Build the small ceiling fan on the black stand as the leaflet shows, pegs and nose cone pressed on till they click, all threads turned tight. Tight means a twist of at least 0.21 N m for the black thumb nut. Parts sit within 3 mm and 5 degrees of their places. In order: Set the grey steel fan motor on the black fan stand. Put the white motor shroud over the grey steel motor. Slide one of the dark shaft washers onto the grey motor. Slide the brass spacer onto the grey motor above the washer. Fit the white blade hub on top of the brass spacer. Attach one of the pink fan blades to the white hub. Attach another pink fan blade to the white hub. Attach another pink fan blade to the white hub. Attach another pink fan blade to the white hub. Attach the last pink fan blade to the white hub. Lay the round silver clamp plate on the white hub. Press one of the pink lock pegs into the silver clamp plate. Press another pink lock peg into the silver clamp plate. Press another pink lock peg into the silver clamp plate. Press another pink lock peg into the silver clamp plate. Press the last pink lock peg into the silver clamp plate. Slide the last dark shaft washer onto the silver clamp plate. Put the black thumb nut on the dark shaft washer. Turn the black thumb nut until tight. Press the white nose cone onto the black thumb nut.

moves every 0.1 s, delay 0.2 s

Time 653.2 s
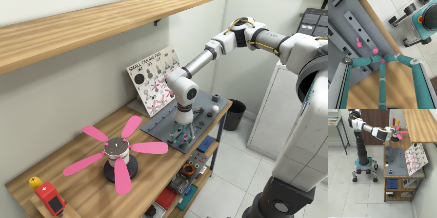C538 R522677411500600501479501402008t500491699i509506699m491506699e583567463

R498477497500498500500e503487501
R493466496500495500500e500480500
R487454493500492500500
R479442489500487500500
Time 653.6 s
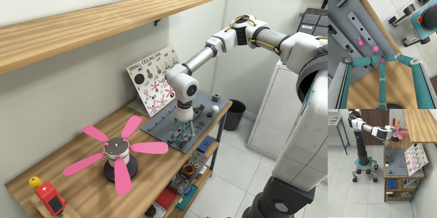C538 R521670411500600500481500402008t500491699i509506699m491506699e584563463

R472432486500483499500
R467428484500480499500
R464431481500479499500
R455447475500479500500e464475480
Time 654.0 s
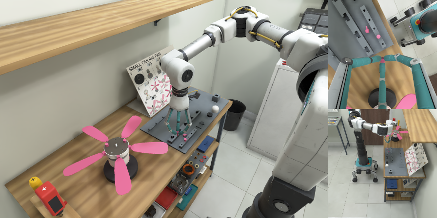C538 R515654408500600500494500400008t500491699i509506699m491506699e581557462

R445466468500479500500
R436483462500479500500
R430493459500479500500
R428497458501479500500
